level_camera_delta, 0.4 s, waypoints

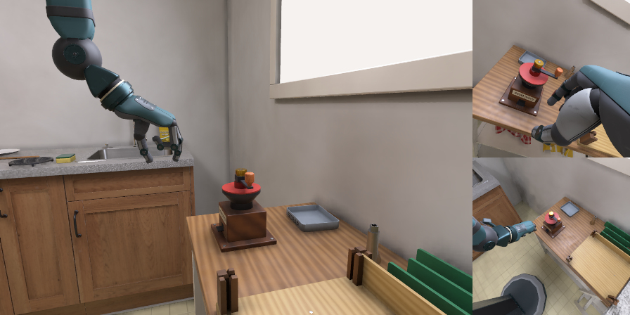R -161 109 581, 2 96 27, 100 -3 6, 25, tips 15 19 125, 15 75 126, 6 43 74. Base. Camera 1189, 0 19 98, 100 1 0

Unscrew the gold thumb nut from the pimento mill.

R502491524501498504501t499499500i500500500m501500500
